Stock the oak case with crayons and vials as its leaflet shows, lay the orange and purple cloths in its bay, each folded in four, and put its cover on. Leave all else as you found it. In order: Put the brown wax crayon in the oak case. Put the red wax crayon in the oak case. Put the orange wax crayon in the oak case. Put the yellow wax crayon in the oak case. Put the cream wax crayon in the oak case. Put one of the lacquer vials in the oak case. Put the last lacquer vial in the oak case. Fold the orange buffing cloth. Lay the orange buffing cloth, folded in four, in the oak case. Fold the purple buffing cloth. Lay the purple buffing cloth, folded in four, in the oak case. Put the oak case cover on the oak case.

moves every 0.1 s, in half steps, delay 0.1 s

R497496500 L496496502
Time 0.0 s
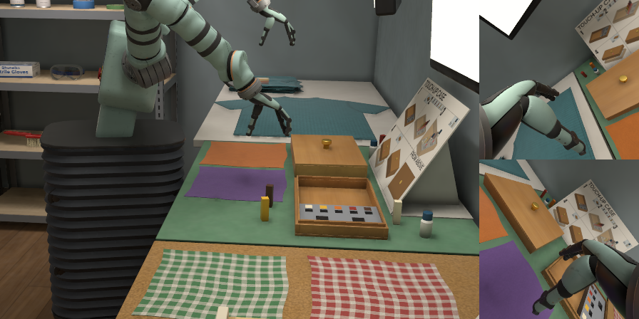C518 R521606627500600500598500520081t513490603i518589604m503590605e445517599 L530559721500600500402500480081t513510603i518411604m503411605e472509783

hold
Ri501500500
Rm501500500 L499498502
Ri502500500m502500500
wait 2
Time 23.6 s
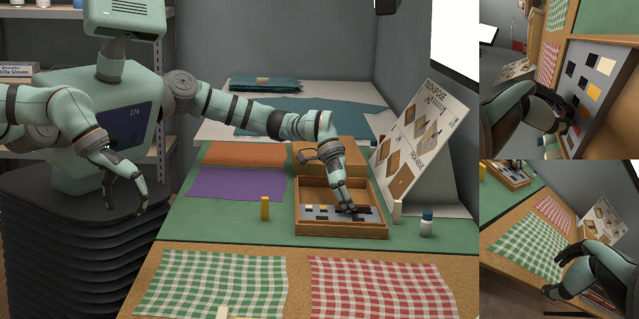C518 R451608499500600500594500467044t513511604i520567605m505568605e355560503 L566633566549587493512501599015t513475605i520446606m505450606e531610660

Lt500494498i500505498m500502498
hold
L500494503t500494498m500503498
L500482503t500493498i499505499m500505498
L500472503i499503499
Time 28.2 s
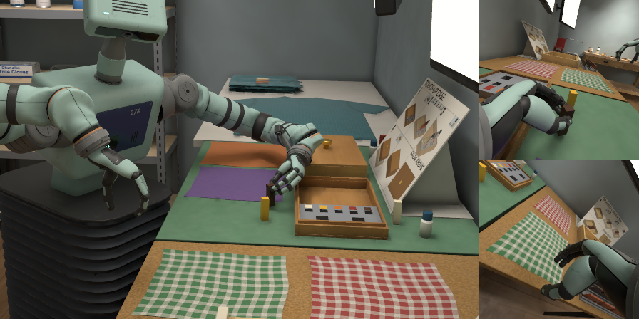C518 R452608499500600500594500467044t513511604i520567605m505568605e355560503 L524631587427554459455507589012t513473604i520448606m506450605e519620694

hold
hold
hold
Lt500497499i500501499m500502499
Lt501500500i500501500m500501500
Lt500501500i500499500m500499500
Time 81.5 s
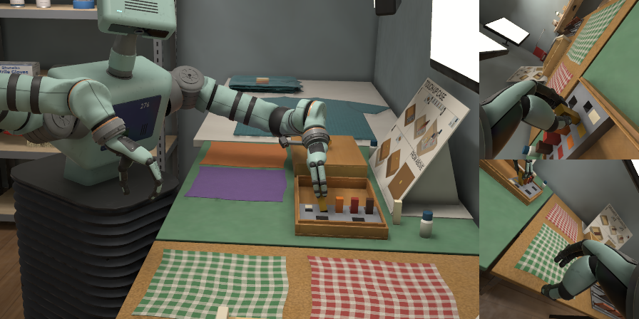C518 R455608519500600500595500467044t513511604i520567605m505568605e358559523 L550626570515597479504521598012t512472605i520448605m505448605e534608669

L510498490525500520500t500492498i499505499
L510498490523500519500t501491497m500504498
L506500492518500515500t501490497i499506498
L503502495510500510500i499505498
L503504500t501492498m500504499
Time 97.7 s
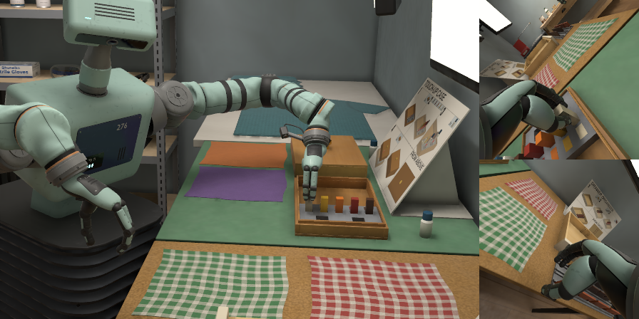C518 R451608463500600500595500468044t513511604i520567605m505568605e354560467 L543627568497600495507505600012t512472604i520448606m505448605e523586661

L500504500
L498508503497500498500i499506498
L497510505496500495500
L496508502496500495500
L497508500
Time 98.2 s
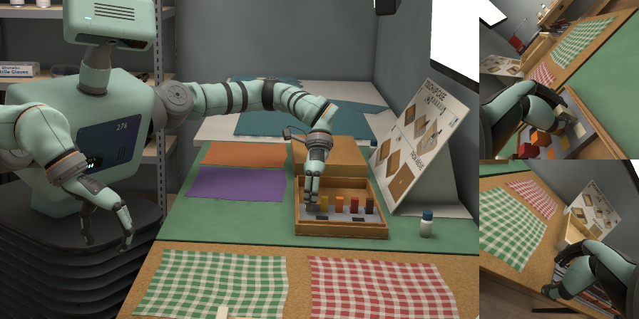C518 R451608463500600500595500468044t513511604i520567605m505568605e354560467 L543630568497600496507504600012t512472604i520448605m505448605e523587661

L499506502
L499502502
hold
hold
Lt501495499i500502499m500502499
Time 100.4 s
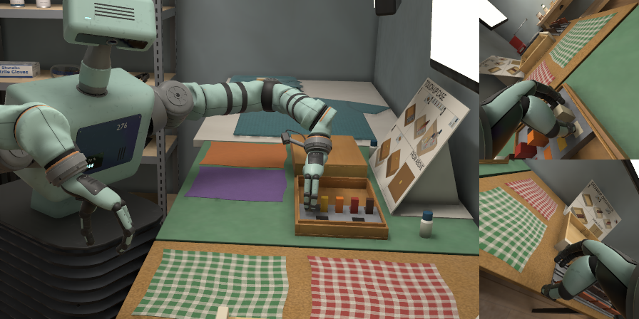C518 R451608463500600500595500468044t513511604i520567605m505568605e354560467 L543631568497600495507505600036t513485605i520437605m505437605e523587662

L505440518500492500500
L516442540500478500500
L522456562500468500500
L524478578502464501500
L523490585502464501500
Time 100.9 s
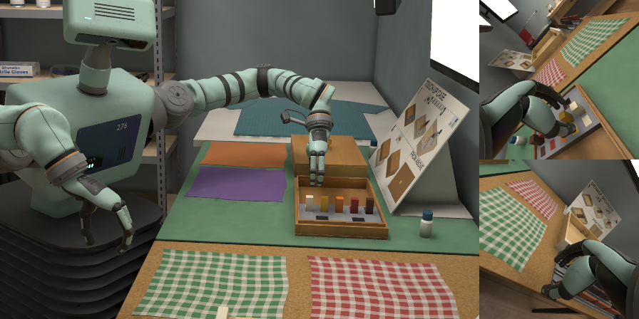C518 R451608463500600500595500468044t513511604i520567605m505568605e354559467 L547619576498600495493505600036t513485605i520437605m505437605e518577668

L524496588500464500500
L524496588500464500500
L522496587502464501500e445434513
L524496588502462501500
L524496588503464500500
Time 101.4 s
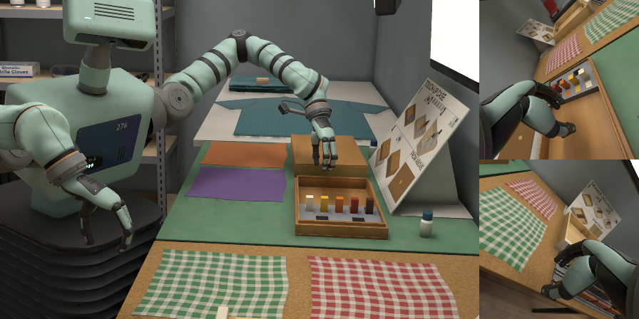C518 R451608463500600500595500468044t513511604i520567605m505568605e354560466 L554618599499600495459505591036t513485605i520437605m505437605e500555677

L522496587503464500500
L522496587502464501500
L524496588502464501500e472484505
L524496588503462500500e477490506
L523496585503462500500e481494506
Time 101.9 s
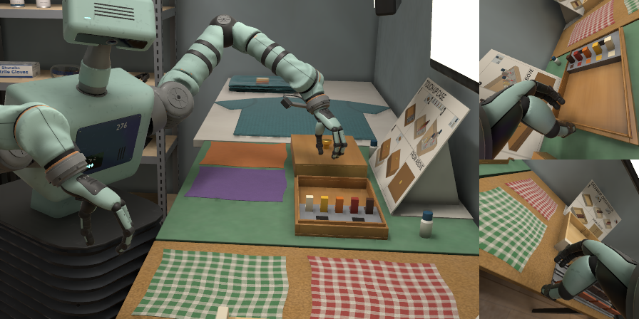C518 R451608463500600500595500468044t513511604i520567605m505568605e354560466 L561618623500600495430504571036t513485605i520437605m505437605e489546678

L522496587503464500500
L524496588502464501500
L525494586502464501500
L523494585504464501500e498496496
L522496587504462501500e502498497
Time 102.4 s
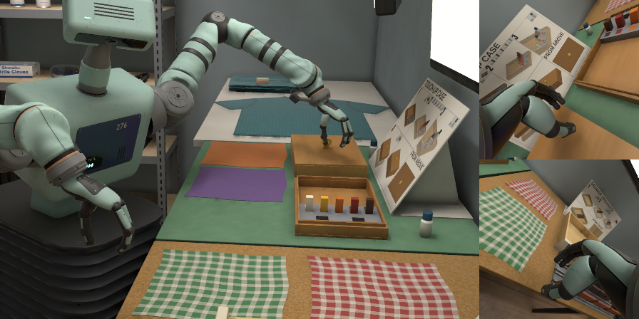C518 R451608463500600500595500468044t513511604i520567605m505568605e354560467 L569617649501600497408502540036t513485605i520437605m505437605e483544680

L524496588503462500500e507496493
L525496586503464500500e512496489
L526498582503464500500e521498488
L530498580502462501500e526502487
L537498572502462501500e538508485
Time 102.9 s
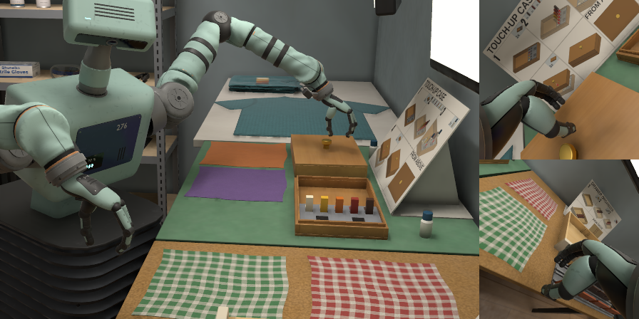C518 R451608463500600500595500468044t513511604i520567605m505568605e354560467 L576617670501600498400501509036t513485605i520437605m505437605e485543678

L546502564503464500500
L554504555503464500500
L563506546503464500500
L571508538503464500500
L577510530501464498500
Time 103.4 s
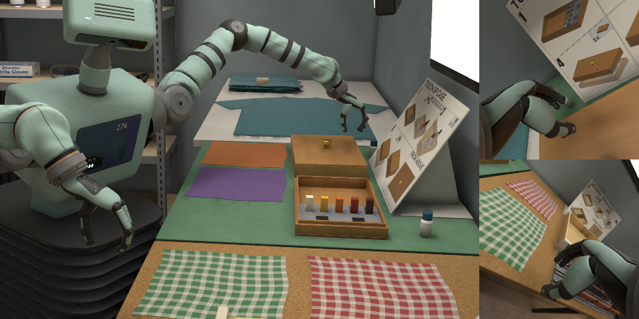C518 R451608463500600500595500468044t513511604i520567605m505568605e354559467 L592618688500600500404500472036t513485605i520437605m505437605e501554675

L571510528501466498500
L555508526501472498500
L533508516501480498500
hold
hold
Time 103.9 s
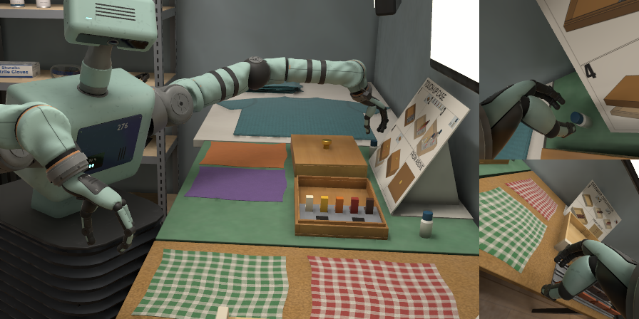C518 R451608463500600500595500468044t513511604i520567605m505568605e355559467 L607621694499600499414499449036t513485605i520437605m505437605e513577674

L496496499
hold
hold
hold
hold
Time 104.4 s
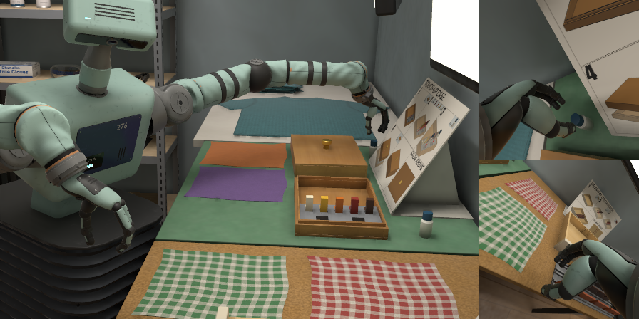C518 R451608463500600500595500468044t513511604i520567605m505568605e354559467 L607621694500600500414500449036t513485605i520437605m505437605e512577674

L495496497
hold
hold
hold
L494516501
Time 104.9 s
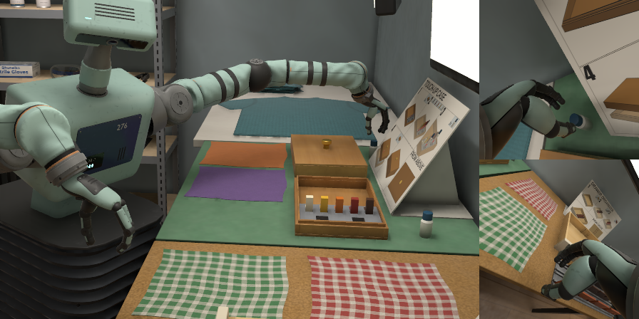C518 R451608463500600500595500468044t513511604i520567605m505568605e354559467 L607621693500600500414500449036t513485605i520437605m505437605e512577674

L493534503
L494540501
L496534499
L496518499
hold
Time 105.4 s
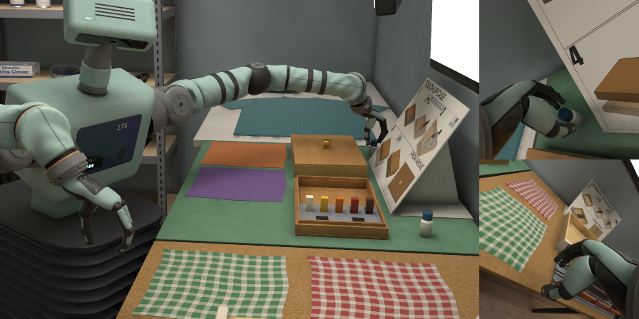C518 R451608463500600500595500468044t513511604i520567605m505568605e354559467 L606630693500600500414500449036t513485605i520437605m505437605e512579675

hold
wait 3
L496496502
L496494502
hold
hold
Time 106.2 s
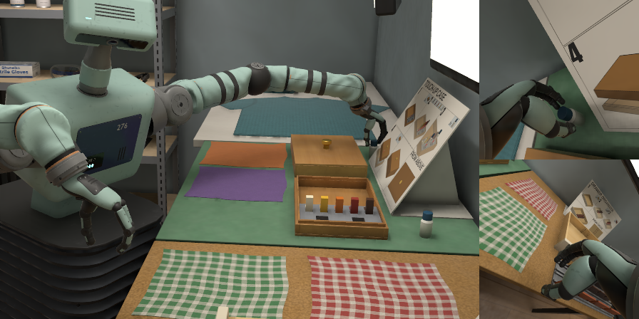C518 R451608463500600500595500468044t513511604i520567605m505568605e354559467 L606630694500600500414500449036t513485605i520437605m505437605e512579675

hold
Lt500494500i500505500m500505500
hold
Lt500494500i500505500m500505500
Lt500494500i500506500m500505500
Lt500495500i500505500m500505500
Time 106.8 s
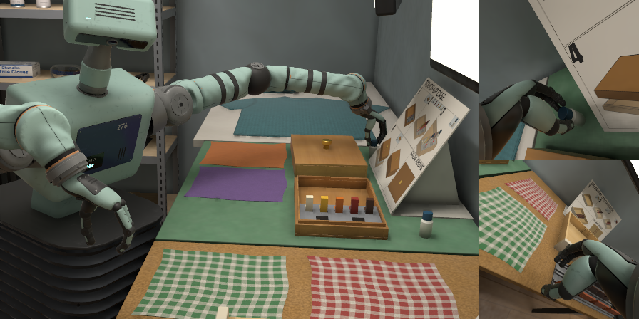C518 R451608463500600500595500468044t513511604i520567605m505568605e354559467 L606630694500600500414500449024t513479605i520442605m505442605e512579675

Lt500495500i500506500m500505500
Lt500494500i500506500m500506500
Lt500499500i500501500m500505500
Lt500497499i500502499m500501499
Lt501492498i499504499m500502499
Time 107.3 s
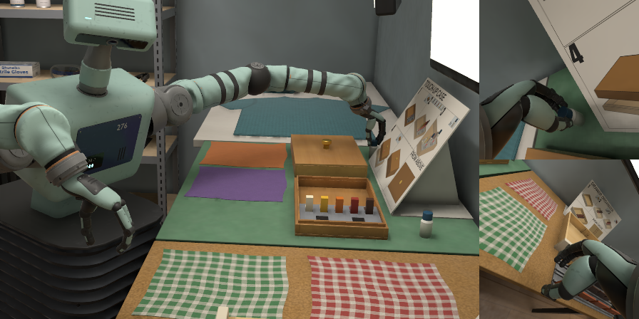C518 R451608463500600500595500468044t513511604i520567605m505568605e354559467 L606630694500600500414500449016t512476606i520447606m505448606e512579675

Lt501487496i499506498m500503498
Lt501490498i499505499
L497482500
L497456500t501491498i499506499
L494426498501504498500i499506498
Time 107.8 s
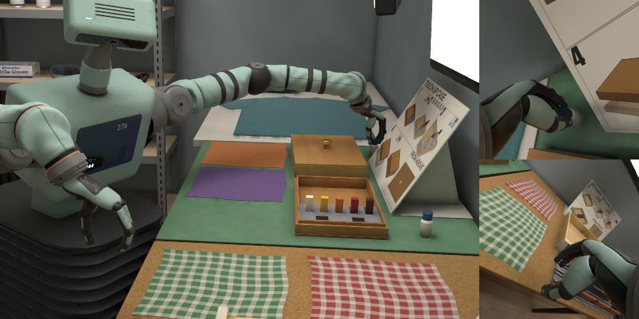C518 R451608463500600500595500468044t513511604i520567605m505568605e354559467 L606628694500600500414500449015t512474605i520447606m505448605e512579675

L488404496502510497500
L469406488503514495500
L437436475501516496500t502490497e438360491
L408466464500516497500t502489496i499506498m500504498e425350474
L394486462500512497500t502488496i499507498m500505498e422380472
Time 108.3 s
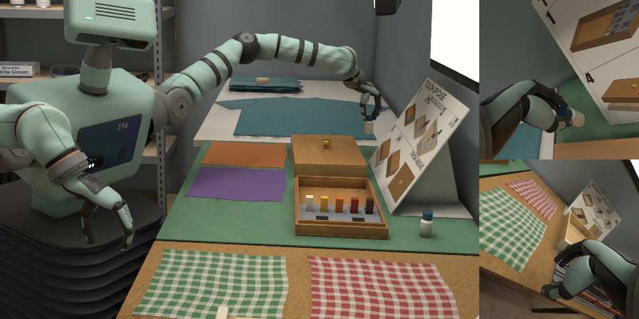C518 R451608463500600500595500468044t513511604i520567605m505568605e354560467 L598609690504600502409504459014t512474605i520447606m505448605e504557675

L406496446500512497500e434414468
L428500425500514497500
L452502408498514499500e471458468
L473500396498514499500e485478482
L483498392498514499500e493492493
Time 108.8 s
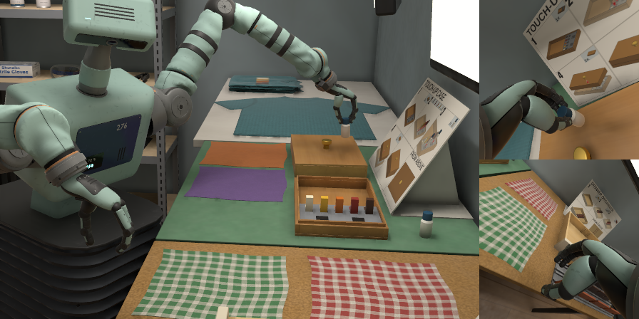C518 R451608463500600500595500468044t513511604i520567605m505568605e355559467 L579608670508600502405508471014t513474605i521447606m506448605e488533665

L485498392500514497500e499502504
L487498393498514496500e506514519
L487498393498514496500e513528531
L487498393498514496500e525544537
L489498394498514496500e539554535
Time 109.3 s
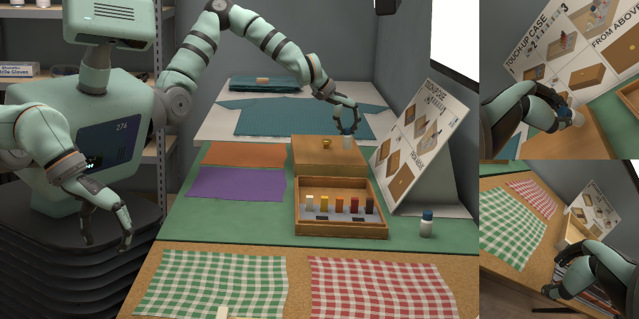C518 R451608463500600500595500468044t513511604i520567605m505568605e354559467 L575608641511599501402511483014t513474605i521447606m506448605e487534667

L489496394500514497500e549552520
L487498393501514496500
L487498393501514496500e562554495
L490496400498512496500e554530472
L490496403498512496500e535484436
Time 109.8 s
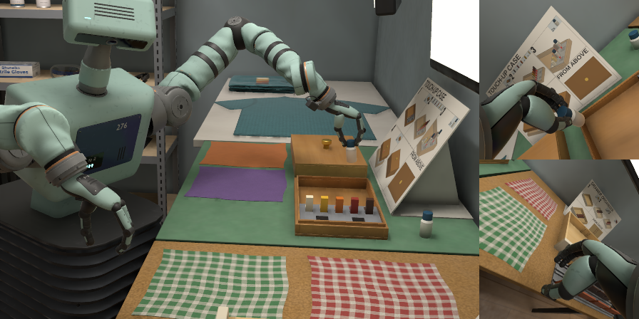C518 R451608463500600500595500468044t513511604i520567605m505568605e354559467 L572608608516599500401516496014t513474605i521447606m506448605e502547668

Re501508496 L486496398498514496500
L484498391498516496500e523464408
L485498389498516496500e529490417
Re501506498 L487500393498514496500e531504424
L489502394498514496500e530512426
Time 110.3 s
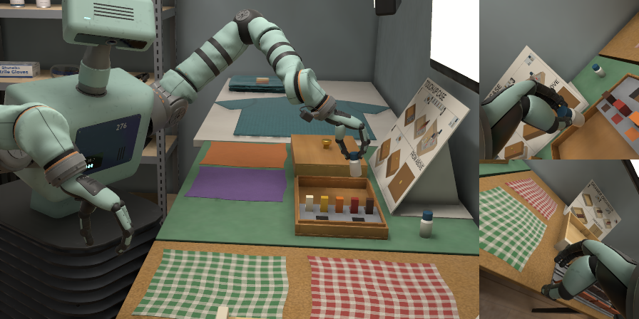C518 R451608463500600500595500468044t513511604i520567605m505568605e355559467 L569608579520598498402520508014t513474605i521447606m506448605e509541645

L488502396498516496500e529518427
Re500512493 L486508402500516497500e533532435
L488518420500514497500e538548453
L493536451498512496500e534554475
L498548479497510498500e525546488
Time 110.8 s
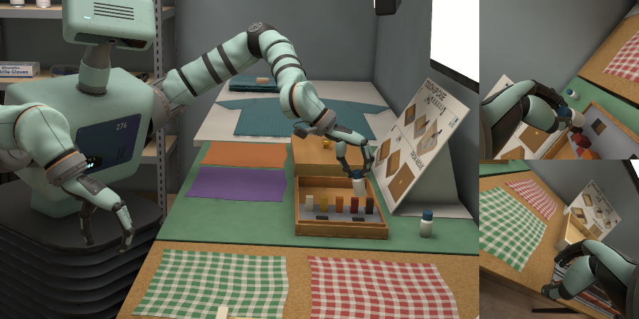C518 R451608462500600500595500468044t513511604i520567605m505568605e354559467 L567612556523597496405523520014t513474605i521447606m506448605e517550632

Re501508496 L499550494498508499500e516538494
L497540500498506499500e513528495
L497518500498504499500
hold
L498498503
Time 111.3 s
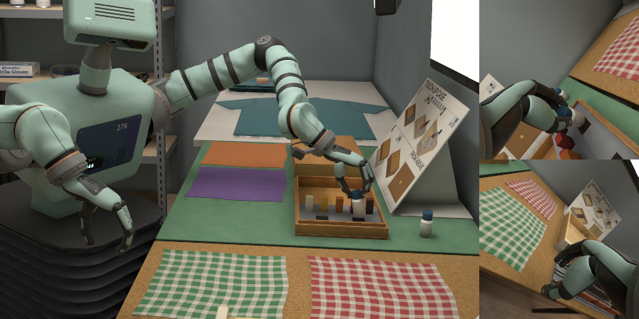C518 R451608463500600500595500468044t513511604i520567605m505568605e354559467 L567621555523597494406524524014t513474605i521447606m506448605e520555631

hold
L499502504499500502500t503489497
L501508506496500502500
L501512508
L501508506499502502500
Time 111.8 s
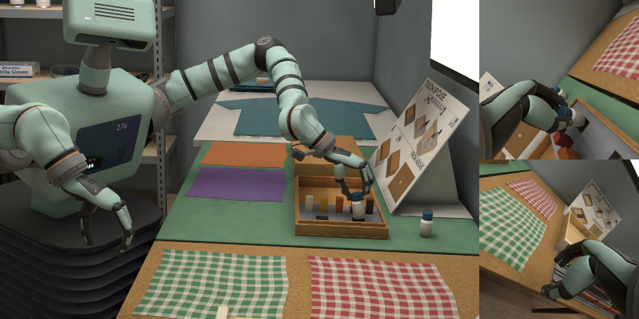C518 R451608463500600500595500468044t513511604i520567605m505568605e354559467 L567623556522597493406523523014t514474605i521447606m506448605e520556632

L498504503
hold
L495500504
L493500503
L496500502500498503500
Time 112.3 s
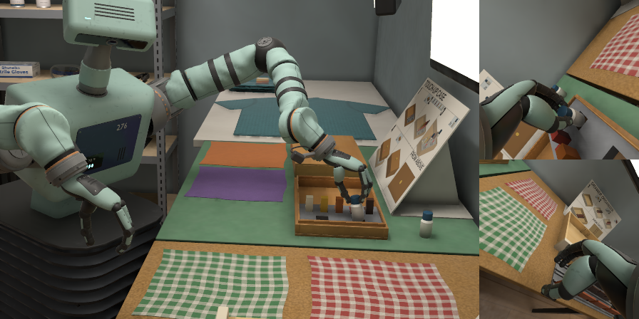C518 R451608463500600500595500468044t513511604i520567605m505568605e354559467 L566624556522597492406523524014t514474605i521447606m506448605e520556633

L503500500504500512500
L508500499505500521500
L511500498504500522500t500488497m500504499e509518491
L511502498503500520500e512534496
L509504501504500515500e511538495
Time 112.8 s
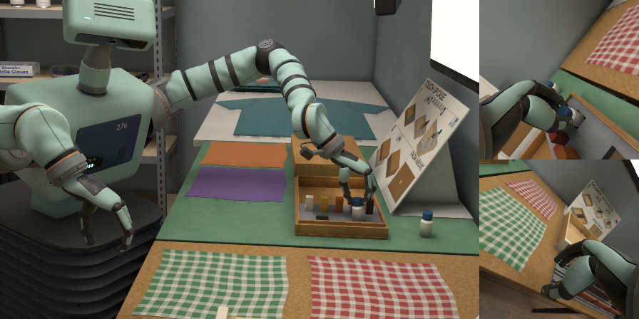C518 R451608463500600500595500468044t513511604i520567605m505568605e354559467 L568625555507600496403508524014t514474605i521447606m506448605e521558631

L506504502501500508500e510532497
L502504501500500503500
L499506502e505516496
L499508502e505518496
L499508502e504516498
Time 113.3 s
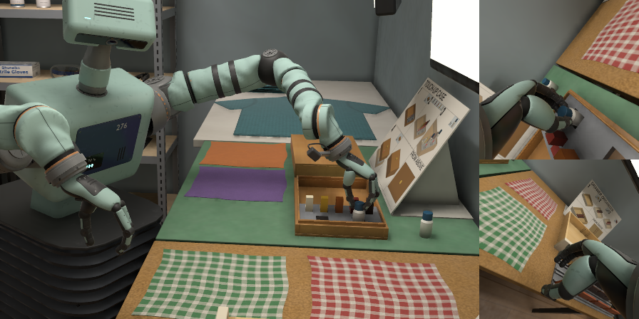C518 R451608463500600500595500468044t513511604i520567605m505568605e354559467 L569628555502600498403502525014t513474605i521447606m506448606e523565632

L499508502e504514498
Re501508496 Le504512498
L498500503
hold
hold
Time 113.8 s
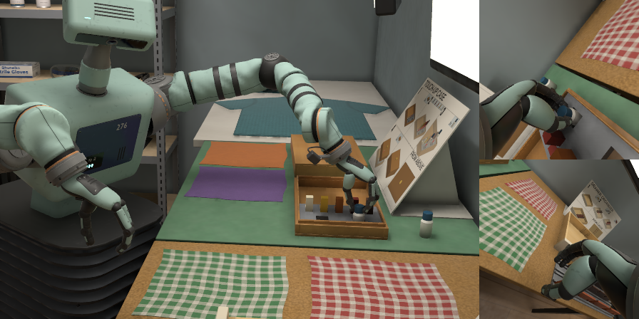C518 R451608463500600500595500468044t513511604i520567605m505568605e354559467 L569629555502600498403502524014t513474605i521447606m506448605e524567632

hold
Lt501494498i499504499m500503499
L499500502t500499500i500501500m500501500
Lt500501500i500499500m500499500
Lt500501500i500498500m500498500
Lt500502500i500498500m500497500
Lt500503500i500497500m500497500
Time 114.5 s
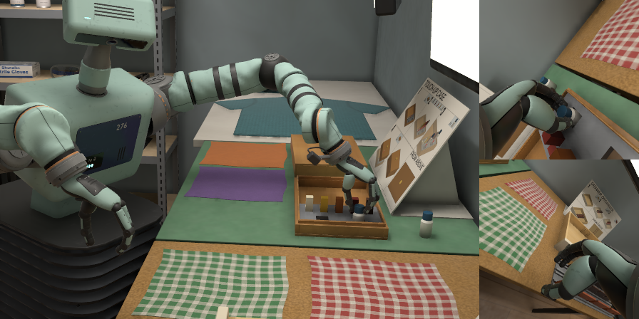C518 R451608463500600500595500468044t513511604i520567605m505568605e354559467 L569629555502600498403502524018t513476605i521445606m506446606e524567632

L499496502t500507500i500493500m500493500
Lt500509500i499492500m500491500
hold
Lt500503499
hold
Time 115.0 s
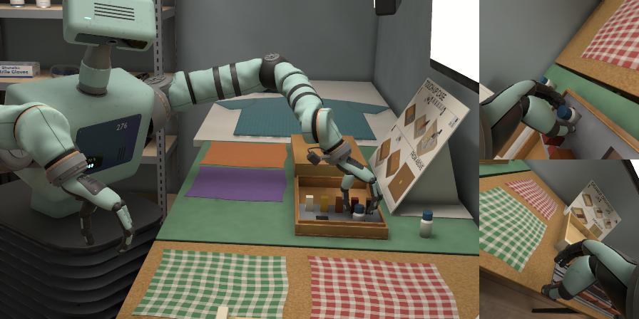C518 R451608463500600500595500468044t513511604i520567605m505568605e354559467 L569629555502600498403502525036t513485605i520436606m506436606e524567632

hold
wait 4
L498484503
L495458507e494476501
L487436518500502500500e482452512
L475424536502504501500e476442534
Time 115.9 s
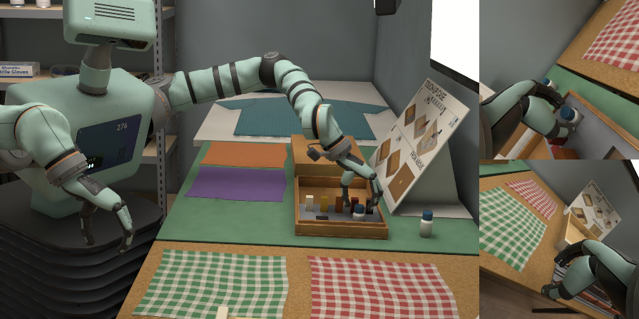C518 R451608463500600500595500468044t513511604i520567605m505568605e355559467 L569624556502600498403502525036t513485604i520436606m506436606e522561634

L461428556502506501500
L448450574503506502500
L441472583502506504500
L439480587502506504500
L444482580503506502500
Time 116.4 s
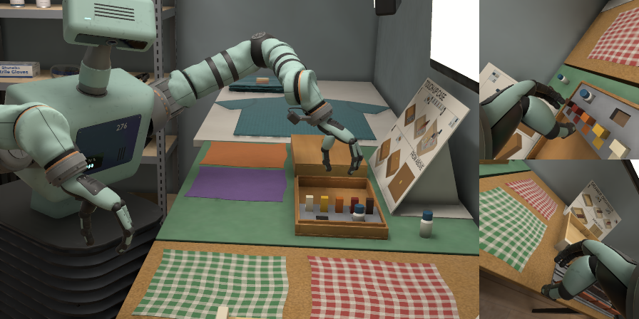C518 R451608463500600500595500468044t513511604i520567605m505568605e355559467 L558611571501600498404502530036t513485604i520436606m506436606e516555651

L455486564503504502500
L470490540
L486494517
L497498505
L499498502
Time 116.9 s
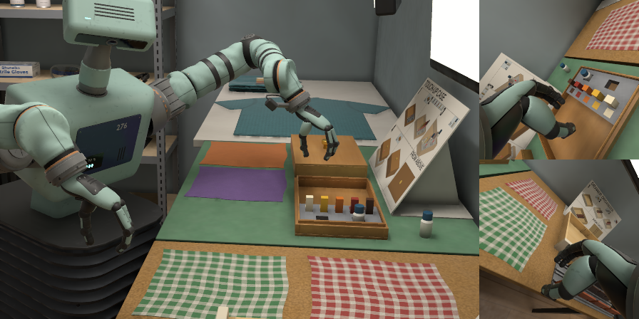C518 R451608463500600500595500468044t513511604i520567605m505568605e354559467 L548608585500600500405501533036t513485604i520436606m506436606e510559667

hold
L498496503500502500500
hold
L500496503
L506494509501496498500
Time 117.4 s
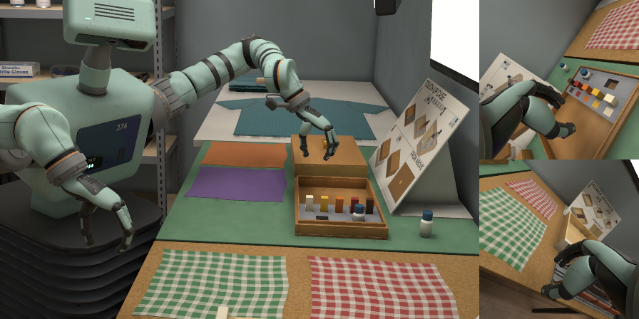C518 R451608463500600500595500468044t513511604i520567605m505568605e355559467 L548608586500600500406500533036t513485604i520436606m506436606e510559667

L512488518501494496500
L517484529499492494500
L521480537499490494500
L525478544499488494500
L529478550499486494500
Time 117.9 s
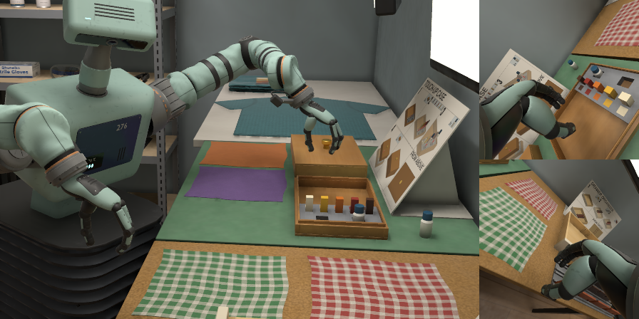C518 R451608463500600500595500468044t513511604i520567605m505568605e354559467 L553605592504600500404504526036t513485604i520436606m506436606e508561672

L531482553496484495500
L529488552495484497500e493524527
Re499512494 L527494548494486498500e498538523
L524502539492488501500e505550518
L520510527492492504500e510552510
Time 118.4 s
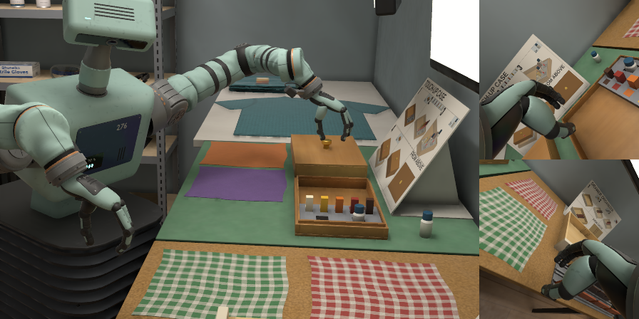C518 R451608463500600500595500468044t513511604i520567605m505568605e354559467 L561602605507600497401507514036t513485604i520436606m506436606e505568679

L518518510493496507500e517552500
L511522491493500507500e525554488
L508524471494506508500e533552477
Re501508496 L503522453495512507500e540552464
L498518437497516505500e543548452
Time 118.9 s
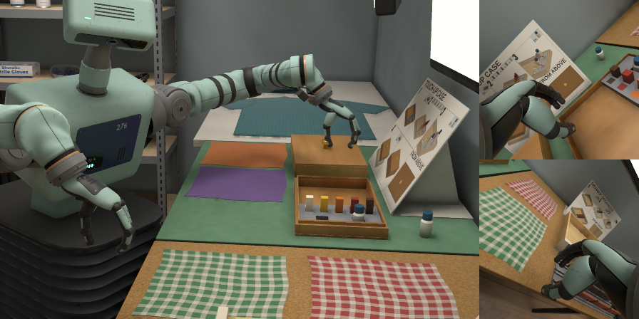C518 R451608463500600500595500468044t513511604i520567605m505568605e355559467 L566609603499599490401500513036t513485604i520436606m506436606e513586675

L491512423499518504500e546538445
Re501506498 L487504415500522503500e546530435
L483496412502524501500e544520431
L478490416504524498500e538508432
L476486422506522495500e534502434
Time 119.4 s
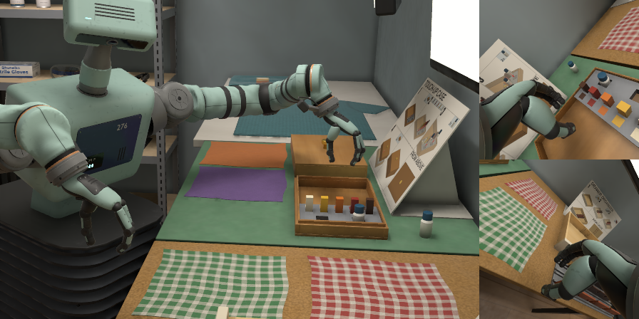C518 R451608463500600500595500468044t513511604i520567605m505568605e354560467 L563611583494599491405497530036t513485604i520436606m506436606e522591662

L476482430506520495500e529496442
L478482441505518493500e522492447
L481484455505514493500e515492457
L484486467503510495500e511494466
L488488479502508497500e507496476
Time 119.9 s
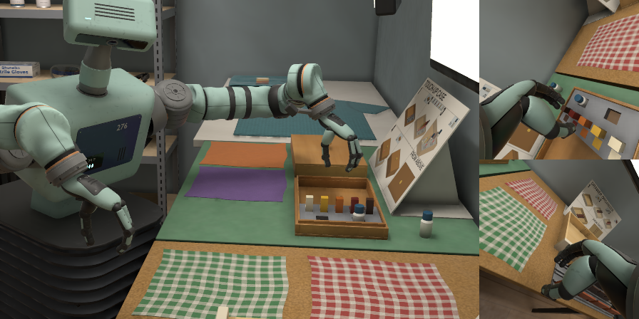C518 R451608463500600500595500468044t513511604i520567605m505568605e354559467 L558608565498600499411499546036t513485604i520436606m506436606e529589647

L494494491e504500488
hold
hold
hold
hold
hold
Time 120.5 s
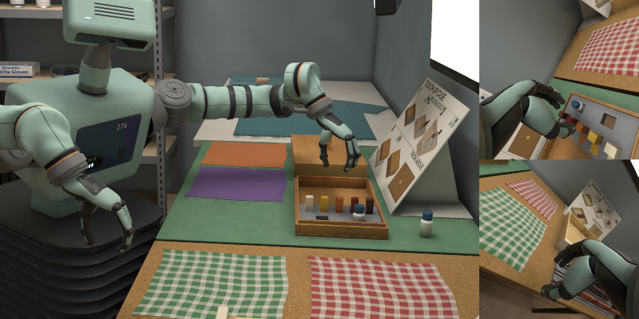C518 R451608463500600500595500468044t513511604i520567605m505568605e354560466 L556607562500600500413500549036t513485604i520436606m506436606e530588644

hold
L499498504
hold
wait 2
L521502495
L544510489
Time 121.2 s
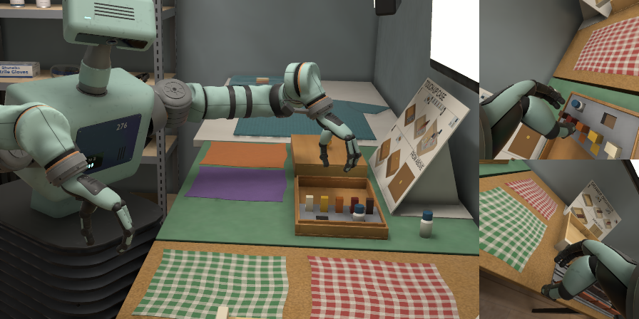C518 R451608463500600500595500468044t513511604i520567605m505568605e354560466 L557607563500600500413500549036t513485604i520436606m506436606e530588645

L565518484
L581520481
L588522479
L588522479
L588522479
